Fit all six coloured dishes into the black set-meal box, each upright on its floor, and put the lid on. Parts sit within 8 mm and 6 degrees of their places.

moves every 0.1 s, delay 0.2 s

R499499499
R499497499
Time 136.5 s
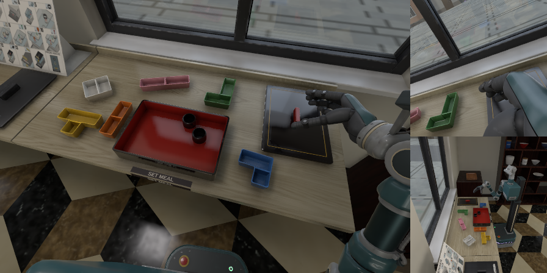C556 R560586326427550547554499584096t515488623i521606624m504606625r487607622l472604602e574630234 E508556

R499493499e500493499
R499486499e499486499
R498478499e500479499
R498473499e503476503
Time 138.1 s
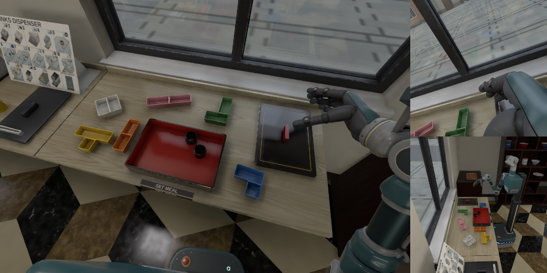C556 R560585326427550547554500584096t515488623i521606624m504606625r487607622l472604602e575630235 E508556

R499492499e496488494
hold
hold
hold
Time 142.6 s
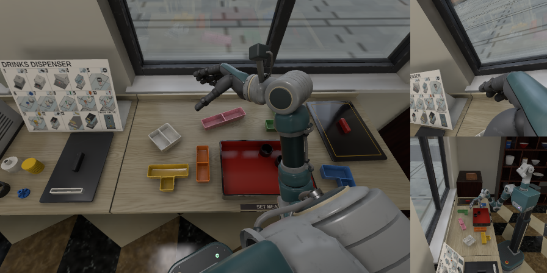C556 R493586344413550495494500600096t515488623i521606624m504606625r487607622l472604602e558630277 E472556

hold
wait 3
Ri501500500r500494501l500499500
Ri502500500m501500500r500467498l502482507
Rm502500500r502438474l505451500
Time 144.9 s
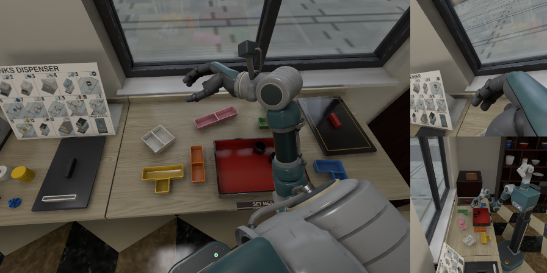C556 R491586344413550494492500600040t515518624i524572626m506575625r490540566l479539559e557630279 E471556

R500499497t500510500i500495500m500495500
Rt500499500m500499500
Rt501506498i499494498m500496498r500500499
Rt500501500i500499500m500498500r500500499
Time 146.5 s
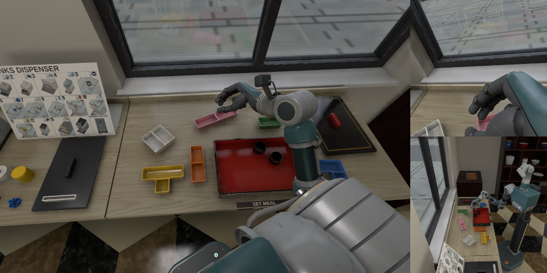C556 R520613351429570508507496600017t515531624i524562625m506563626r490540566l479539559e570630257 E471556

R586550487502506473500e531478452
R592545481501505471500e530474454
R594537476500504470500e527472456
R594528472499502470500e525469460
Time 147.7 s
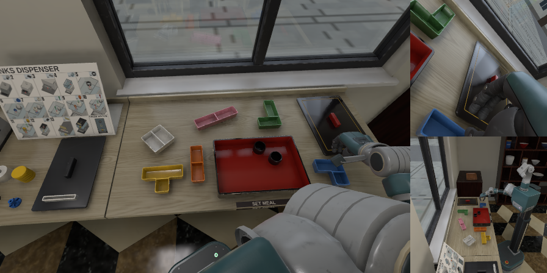C556 R618642324526596507503492600018t515531624i523563625m506563626r490540566l479539559e595598215 E471556

R507497496
hold
hold
hold
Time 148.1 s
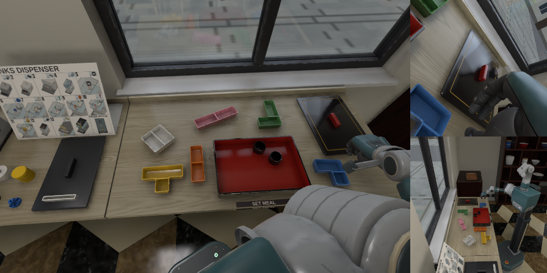C556 R624640322532594506502493600018t515531624i523563625m506563626r490540566l479539559e596595214 E471556

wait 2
R498500501
R498500502
hold
R498500501
hold
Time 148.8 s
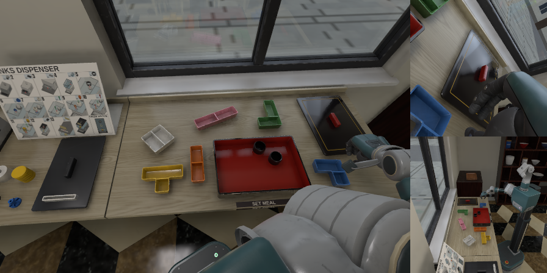C556 R623640322532594506502493600018t515531624i523563625m506563626r490540566l479539559e596596214 E471556

hold
R500511499e492512502
R502522498500501499500e483525503
R503530498500502499500e475535506
R503531498e477530506
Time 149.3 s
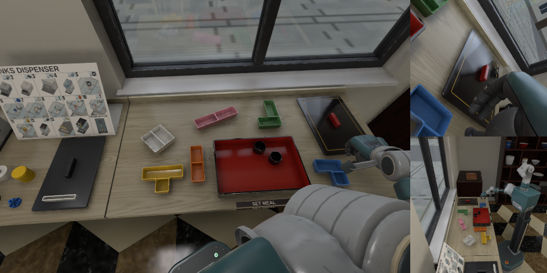C556 R624644322533594506502493600018t515531624i523563625m506563626r490540566l479539559e593600214 E471556

R502529498500501500500
R502523498500501499500
R501513499
hold
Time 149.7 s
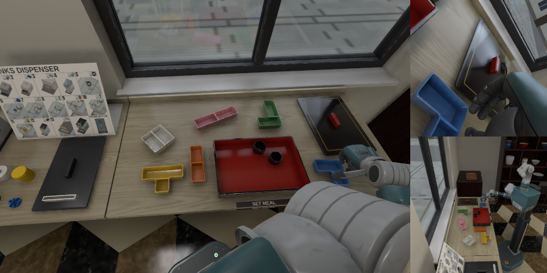C556 R626656321533594505504493600018t515531624i523563625m506563626r490540566l479539559e586609216 E471556

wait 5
R499499500
hold
hold
R499509501
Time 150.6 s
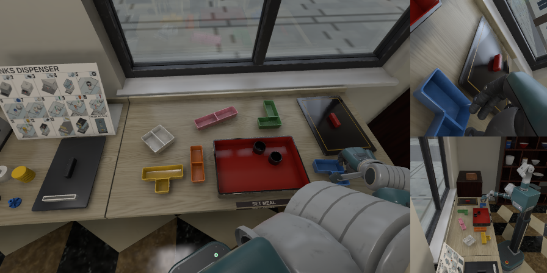C556 R626657321534594505505493600018t515531624i523563625m506563626r490540566l479539559e585609216 E471556

R499519500500500501500
R499524500
R499521500
R499517500
R498514500
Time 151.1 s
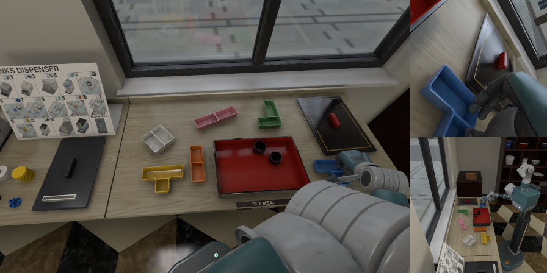C556 R626664321533594505505493600018t515531624i523563625m506563626r490540566l479539559e584611217 E471556

R499508500
R499503500
hold
hold
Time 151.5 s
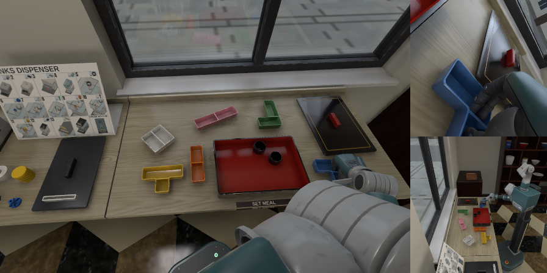C556 R626669321533594505505493600018t515531624i523563625m506563626r490540566l479539559e583613218 E471556

Rt500504500i500496500m500495500
hold
Rt500504500i500496500m500494500
Rt500504500i500495500m500494500
Rm500494500
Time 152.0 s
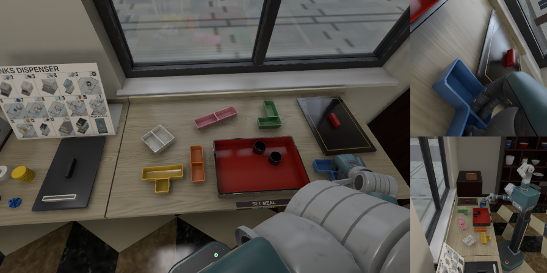C556 R626669321533594505505493600010t516534624i524559625m506558626r490540566l479539559e583613218 E471556

Rt499504500i500495500m500494499
Rt499504500i500495500
Rt500499500i500495500m500499499
Rt501506498i499498499m500496498
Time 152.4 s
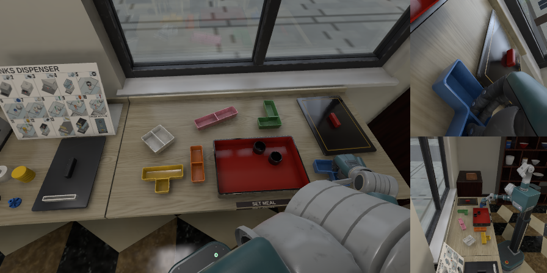C556 R626669321533594505505493600002t515537625i524554626m506553626r490540566l479539559e583613218 E471556

Rt502513495i498496497m500493496r500500497l500500498
Rt502520492i498494496m499491495l501500497
Rr500500497
Rt501517494i499492497m499492496r500500497l501501497
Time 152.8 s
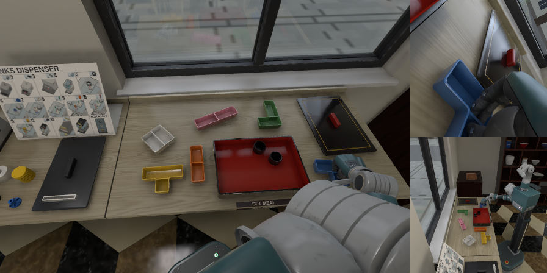C556 R626669321533594505505493600000t516538624i523553625m507552625r490540564l479539558e583613218 E471556

Rr500500497
R499495500r500500497l500500498
R499487500r500500497l500500498
R499478500
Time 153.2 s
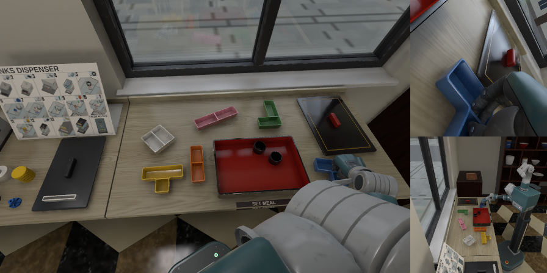C556 R626669321533594505505493600000t516539624i524553625m506552625r490540561l479540555e583612217 E471556

R499471501r500501497l500501498
R499468501
R499469501
R499477500r499501499l500501499
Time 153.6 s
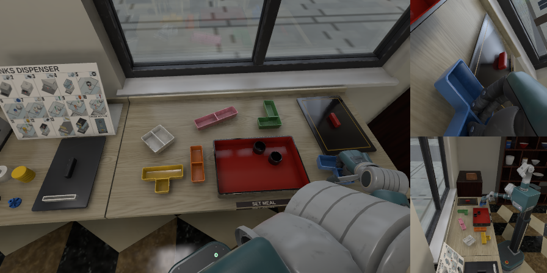C556 R626658321533594505505493600000t516539624i524553625m506552625r491541557l479540552e586609216 E471556

R498487500
hold
Rr500502499l500501499
hold
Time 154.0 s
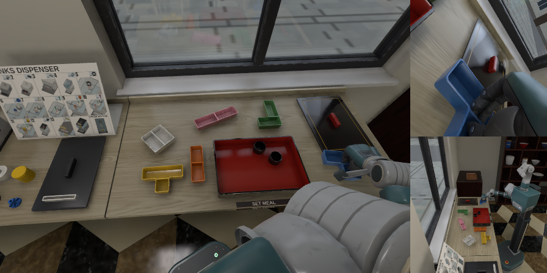C556 R626652321533594505505493600000t516539624i524553625m506552625r490542556l478542551e587607215 E471556

R498499501
R489495506500499500500
R479490512500497500500
R466491519500495500500
R458495522500494500500
R452498525500494501500
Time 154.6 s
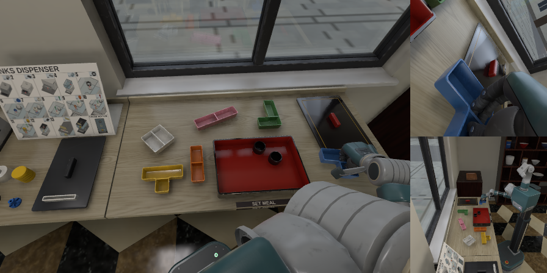C556 R621650324533594506502493600000t516539624i524553625m506552625r490543556l478542551e587608218 E471556

R450499526500494501500
R451500527500493501500
R453500526501493501500
R458501522501494501500
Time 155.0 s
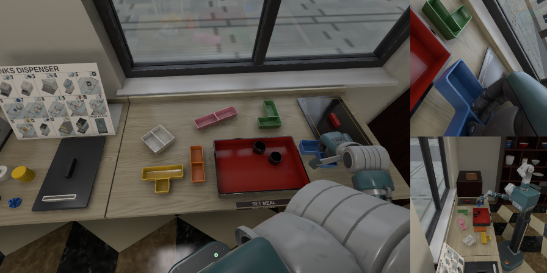C556 R603650334531595508494493600000t516539624i524553625m506552625r490543556l478542551e586614225 E471556

R463504519500495500500
R472509514500496500500
R480512510
R489509504500499501500
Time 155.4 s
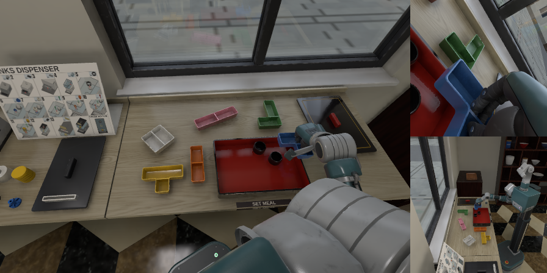C556 R587651343530595511486493599000t516539624i524553625m506552625r490543556l478542551e583619233 E471556

hold
hold
hold
hold
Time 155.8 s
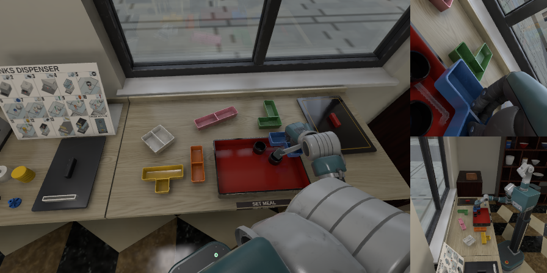C556 R583654345529595512485493599000t516539624i524553625m506552625r490543556l478542551e582621234 E471556

R499500500
R500500499
hold
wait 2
R499507499501500499500
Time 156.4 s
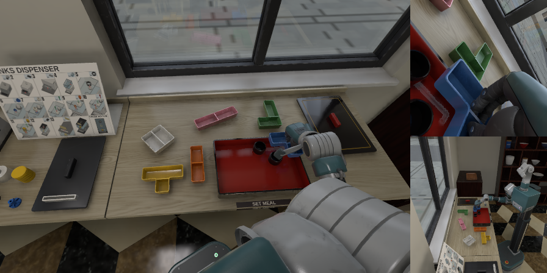C556 R583654344529595512485493599000t516539624i524553625m506552625r490543556l478542551e582620234 E471556

R498515499
R498520499
R499519499
R499517499
R499515499
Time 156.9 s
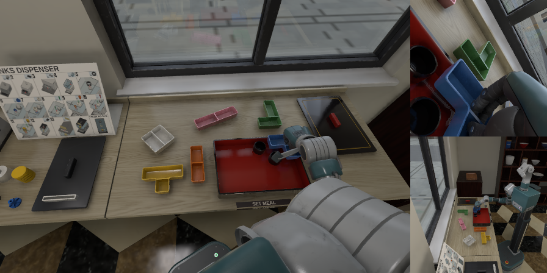C556 R583660344530595513485492598000t516539624i524553625m506552625r490543556l478542551e579622233 E471556

R499512500
R500510500
hold
R499502499
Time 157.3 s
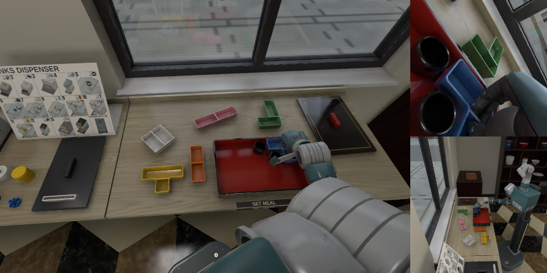C556 R583666344530595512485492598000t516539624i524553625m506552625r490543556l478542551e578623233 E471556

hold
hold
Rt500509497i499496498m500496498
Rt501500500i500500501m500499500
Rt500499500i500501500m500501500
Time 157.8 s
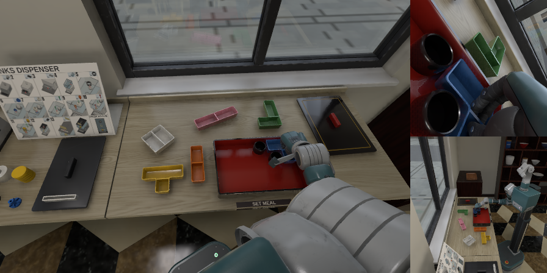C556 R583667344530595513485492598000t516538624i524554625m507553625r490543556l478542551e578623233 E471556

Rt500498500i500502500m500502500
Ri500502499m500502499
Rt500498500i500503500m500503500
Rt500494500i500507500m500508500r500499504l500498503
Rl500499503
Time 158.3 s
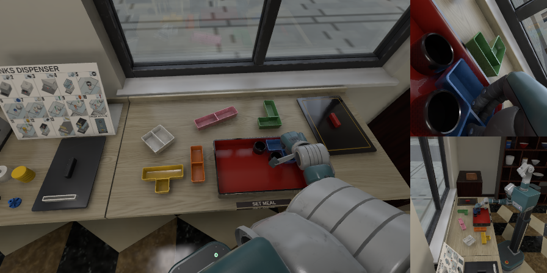C556 R583667344530595512485492598005t516536624i524556625m507555625r490543556l478542551e577623232 E471556

Rt500496500r500498507l501498506
Rl500500504
R499494500r500500503l500500503
R499484500r500500502l500500502
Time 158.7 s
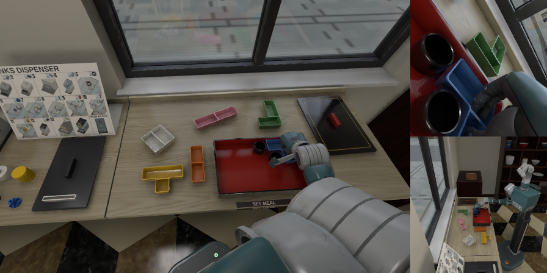C556 R583667344530595512485492598017t516531624i524562625m507562625r490541562l478540556e577623232 E471556

R499472503r500500502
R499464507500501499500t499500500r500499503e507499512
R498464520500502499500r500500502l501500501e507502527
R496472536500503499500r500499501
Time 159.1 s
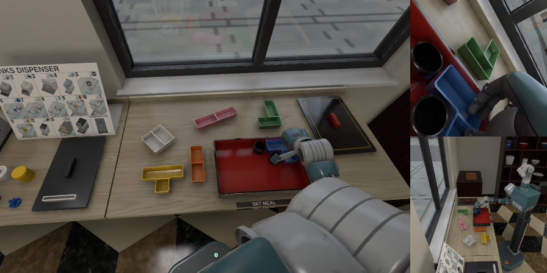C556 R583657346530594513485492598017t515531624i524562625m507562625r490541565l478540558e580622234 E471556

R495482550499503499500l500499501
R494492556499504499500l500499501
R494497557500504499500
R494500554500504499500
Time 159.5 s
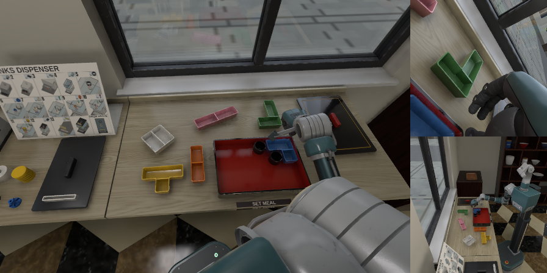C556 R582649363532594510489493599017t515531624i524562625m507562625r490540566l478539559e581624255 E471556

R494503549500503499500
R495508543500503499500
R496514533
R498519520501501500500
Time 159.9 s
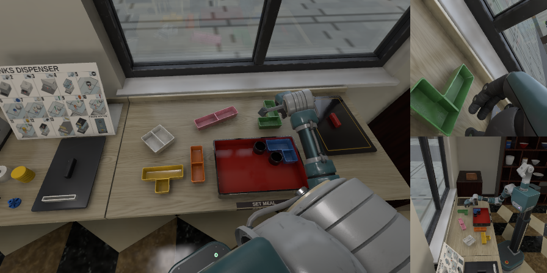C556 R580651383533594508494494600017t515531624i524562625m507562625r490540566l478539559e576623275 E471556

R498518509501501500500
hold
hold
hold
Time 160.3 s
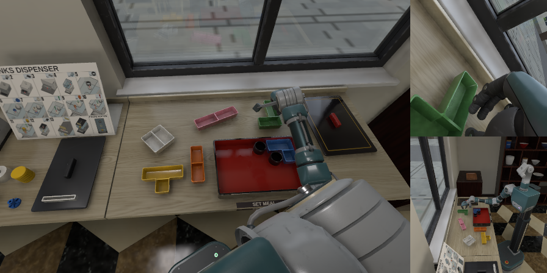C556 R579657389533594507496494600017t515531624i524562625m507562625r490540566l478539559e573623280 E471556

hold
R500500499
R500501499
R500509497
R499518496500499500500
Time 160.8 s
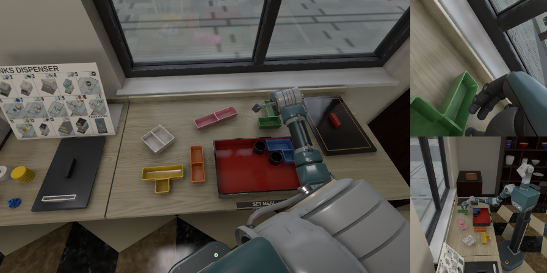C556 R579657389533594508496493600017t515531624i524562625m507562625r490540566l478539559e573623279 E471556

R499523496
R500520498
R500517499
R500514499
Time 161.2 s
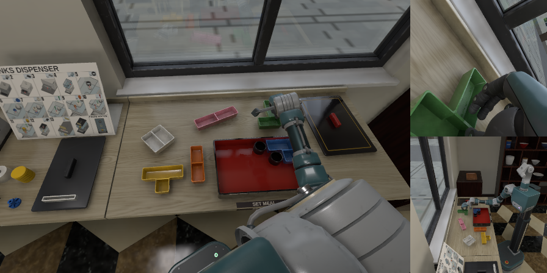C556 R579664388533594508495494600017t515531624i524562625m507562625r490540566l478539559e571625278 E471556

R500508498
hold
hold
R499499499
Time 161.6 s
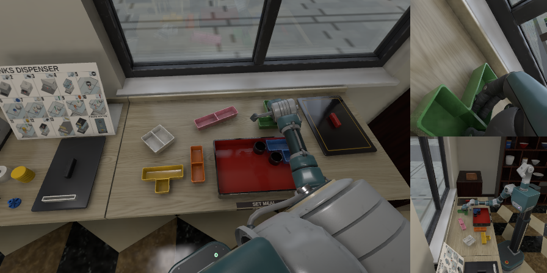C556 R580669388533594508495494600017t515531624i524562625m507562625r490540566l478539559e571625278 E471556

hold
Rt500505500i500496500m500495500
hold
Ri500496500
Rt500504500i500496500m500495500
Rt500504500i500496500m500495500
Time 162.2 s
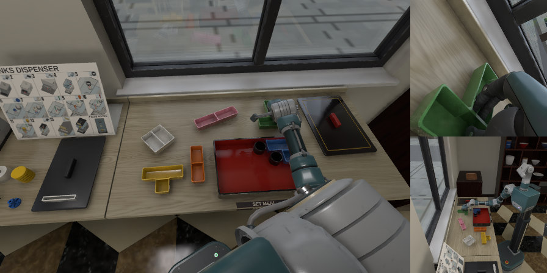C556 R579669388533594508495493600009t515534624i524559625m507558625r490540566l478539559e570625278 E471556

Rt500504500i500495500m500495500
Rt500504500i500495500m499497500
Rt500499500i500495500m499500500
Rt501507498i499498499m499496498r500501499
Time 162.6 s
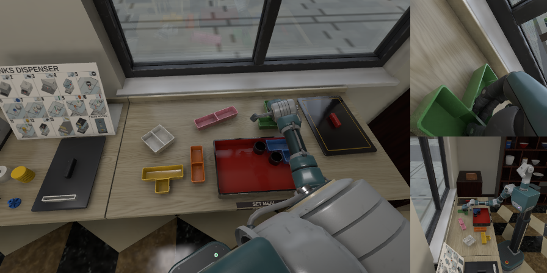C556 R579669388533594508495493600002t515537625i524555625m507554626r490540566l478539559e570625278 E471556

Rt502515494i498496497m500493496r500500497l501500497
Rt502521492i497494496m500491495
Rt502519493r500500497
Ri498492497r500500497l501500497
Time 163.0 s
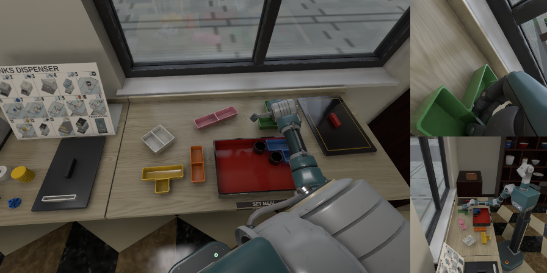C556 R580669388533594508495494600000t515539624i524553625m507553625r490540564l479539558e570625278 E471556

Rm498491496r500500497
R500494499r500500497
R500486499r500500497l500500498
R500477499
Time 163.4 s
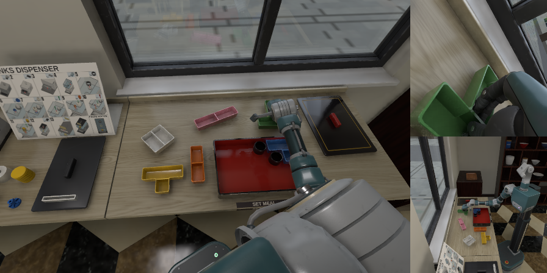C556 R579669388533594508495494600000t515540624i523554625m506553625r490540561l479539555e571625278 E471556

R499471499
R499467499r500501498l500501498
R500467499
R500475499
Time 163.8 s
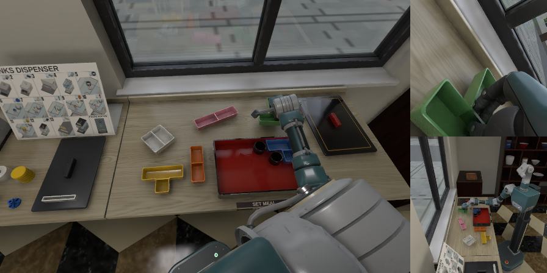C556 R579661388533594508495493600000t515540624i523554625m506553625r491540558l479539553e573624278 E471556

R500487499t501517493r499501499l500501499
hold
hold
R496494496501496500500r500502499l500501500
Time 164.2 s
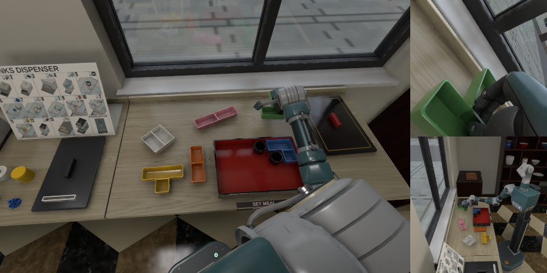C556 R580653388533594508495494600000t515540624i523554625m506553625r490541557l479541551e574622279 E471556

R493489493501491500500
R490489489501485501500
R488494488500482501500
R487498487500480500500
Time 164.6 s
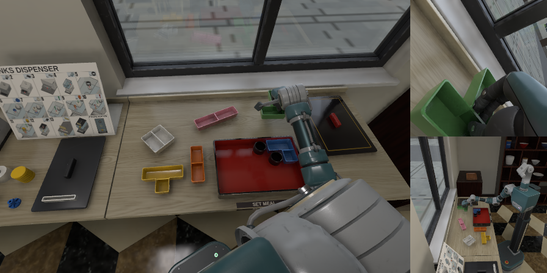C556 R578650387533594511487493599000t515540624i523554625m506553625r490543556l478542551e578621276 E471556

R486499487500480500500
R486500486501479501500
R487499487501479501500
R487499487500479501500
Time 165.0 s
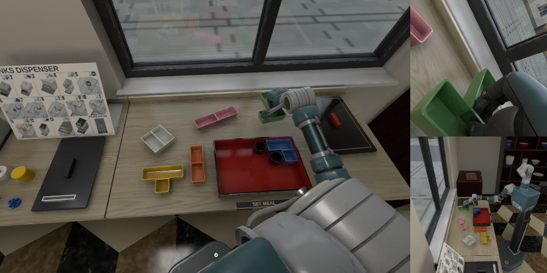C556 R572650383528594520461493592000t515540624i523554625m506553625r490543556l478542551e585617271 E471556

R487498487500480500500
R487499487500480500500
R487500487500479501500
R487499487500479501500e511489499
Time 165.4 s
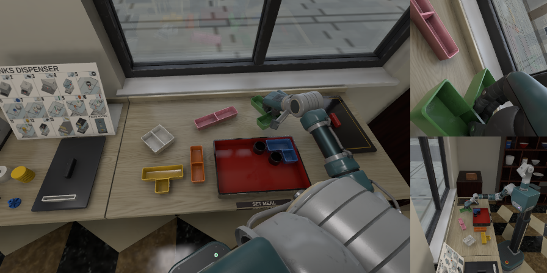C556 R567650378521594528436492577000t515540624i523554625m506553625r490543556l478542551e593612268 E471556

R487499487500479501500
R487499487500480501500
R487499488500480501500
R487499488500479501500t500516493
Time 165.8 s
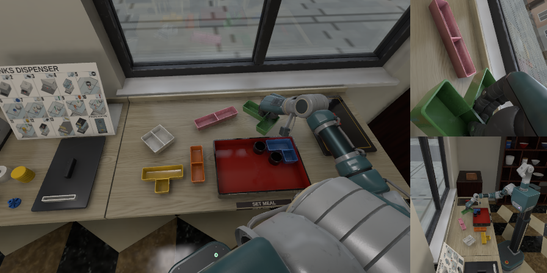C556 R561650374512594533417491555000t515540624i523554625m506553625r490543556l478542551e597608268 E471556

R487499488500479500500
R487499487500479500500
R487499487500479500500
R487499488500479501500
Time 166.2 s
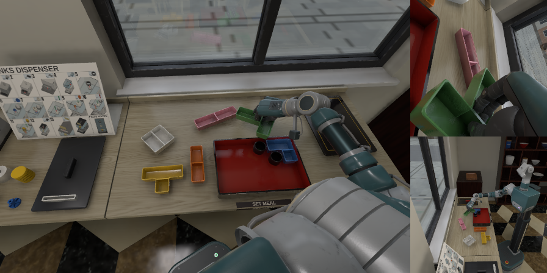C556 R556650370502594535405491529000t514540624i523554625m506553625r490543556l478542551e598605270 E471556

R487499489500479501500
R487500489500479501500
R487499488500480500500
R487499488500480500500
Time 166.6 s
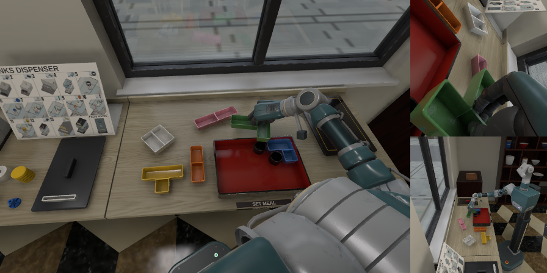C556 R550650365491594534401490500000t514540624i523554625m506553625r490543556l478542551e598604274 E471556

R487499488500479500500
R487499489499479501500
R487499489499479500500
R487499489499479500500
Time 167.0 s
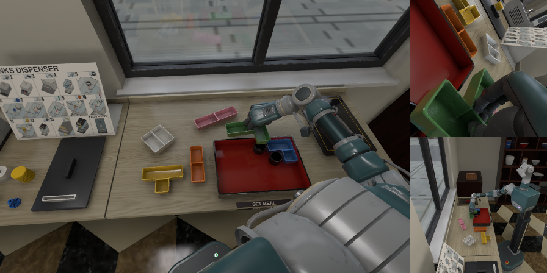C556 R545650361481594530405490472000t514540624i523554625m506553625r490543556l478542551e596603280 E471556

R487499488500480500500
R487499488500480501500
R487499488500479500500
R486499489499479500500
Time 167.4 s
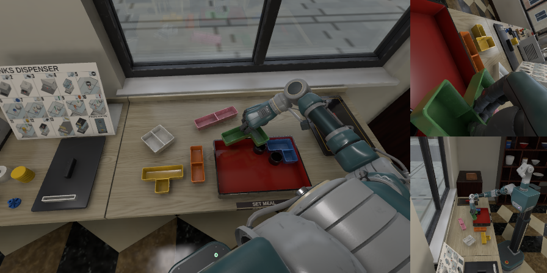C556 R539650357473594523416490446000t514540624i523554625m506553625r490543556l478542551e594602286 E471556

R486499489499479500500
R486499489499479500500
R486499489500480500500
R486499489500480500500
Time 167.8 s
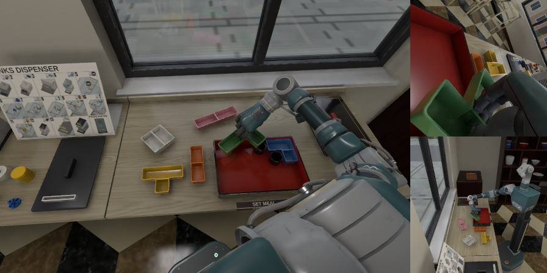C556 R534650352468594513436489424000t514540624i523554625m506553625r490543556l478542551e590602292 E471556

R486499489499479500500e488496518
R486498489499479500500e492489521
R487498489499479500500e494485521
R487499488500479500500e492486520
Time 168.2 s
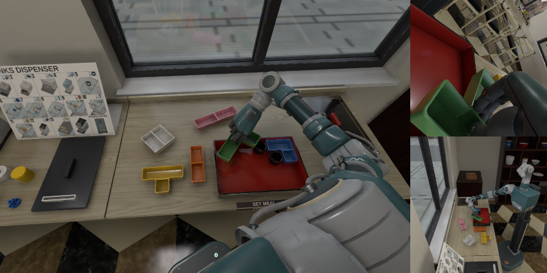C556 R528650348465594503460488409000t514540624i523554625m506553625r490543556l478542551e585601299 E471556

R486499489500480500500e490488520
R486499489500480500500e488491518
R486499489499481500500e486494517
R487500490499482500500e486495515
